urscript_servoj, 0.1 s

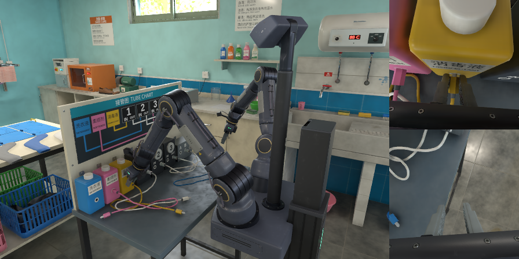R joints 10 15 -31 105 17 40 -76, 416 -428 116, 33 14 -93, 39 -92 0, 30. L joints -16 43 -16 100 -57 12 55, 598 175 57, 54 1 -84, 1 -100 0, 16. Torso joints 516. Base. Camera -292 976 691, 52 -80 -31, -84 -54 -1
servoj([0.1723, 0.2644, -0.5424, 1.8387, 0.2945, 0.7038, -1.3262]) # right
rq_move(184) # right
servoj([-0.2808, 0.7527, -0.2810, 1.7381, -0.9905, 0.2174, 0.9624]) # left
rq_move(217) # left
set_torso([0.516])
set_base([0.000, 0.000, 0.0000])

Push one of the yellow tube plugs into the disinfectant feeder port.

servoj([0.1715, 0.2648, -0.5427, 1.8377, 0.2938, 0.7044, -1.3249]) # right
servoj([-0.3284, 0.7633, -0.3501, 1.7481, -1.0124, 0.1618, 1.0140]) # left
rq_move(236) # left
set_base([0.000, 0.000, -0.0006])
